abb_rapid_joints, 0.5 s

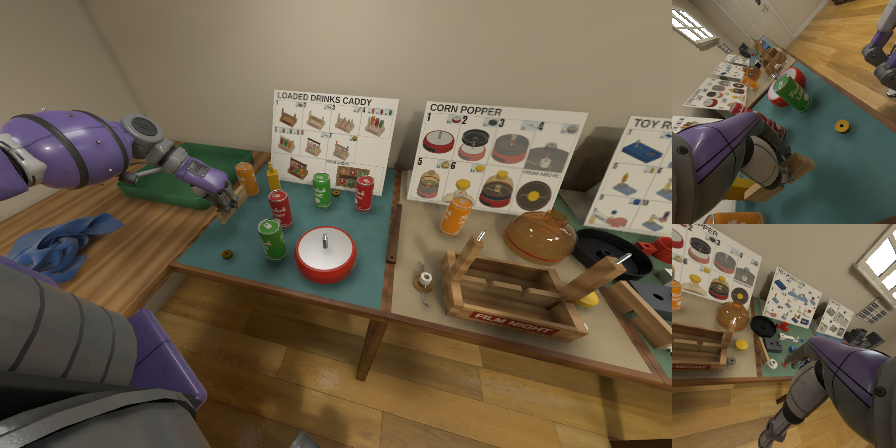R joints 125 83 -72 129 -106 86 -126, 449 -320 269, 0 0 -100, 98 -17 0, 96, tips 15 -12 123, 21 106 124, 4 106 125, -13 107 122. L joints 127 104 -109 78 131 -68 -103, 342 575 86, 18 11 -98, -49 87 0, 7, tips 15 -34 125, 24 -56 126, 6 -57 125, -10 -41 59. Torso joints 376. Base. Head 38 45. Camera 167 51 478, 56 44 -70, 62 -78 0
T_ROB_R: MoveAbsJ [124.7,83.5,-71.8,128.9,-105.9,85.7,-125.7], vmax, fine, tool0;
T_ROB_R: g_MoveTo 96.0;
T_ROB_R: Set_thumb [14.9,-12.1,123.1];
T_ROB_R: Set_index [21.1,105.7,124.2];
T_ROB_R: Set_middle [4.0,106.3,125.3];
T_ROB_R: Set_ring [-12.5,106.7,121.6];
T_ROB_L: MoveAbsJ [126.6,103.8,-108.8,77.6,130.6,-68.4,-103.1], vmax, fine, tool0;
T_ROB_L: g_MoveTo 7.2;
T_ROB_L: Set_thumb [14.5,-34.3,124.6];
T_ROB_L: Set_index [24.4,-55.8,126.0];
T_ROB_L: Set_middle [6.3,-57.4,125.4];
T_ROB_L: Set_ring [-9.9,-41.1,58.5];
Set_torso [375.7];
Set_base [0.0,0.0,0.0];
Set_head [38.5,44.7];

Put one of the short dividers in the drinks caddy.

T_ROB_R: MoveAbsJ [124.6,83.5,-71.7,128.9,-105.9,85.6,-125.7], vmax, fine, tool0;
T_ROB_R: Set_thumb [14.9,-12.0,123.1];
T_ROB_L: MoveAbsJ [126.4,105.0,-102.9,79.3,127.7,-72.3,-98.9], vmax, fine, tool0;
T_ROB_L: g_MoveTo 0.0;
T_ROB_L: Set_thumb [16.7,-48.1,120.5];
T_ROB_L: Set_index [22.2,-48.1,123.9];
T_ROB_L: Set_middle [5.6,-52.3,123.4];
T_ROB_L: Set_ring [-9.9,-42.1,56.5];
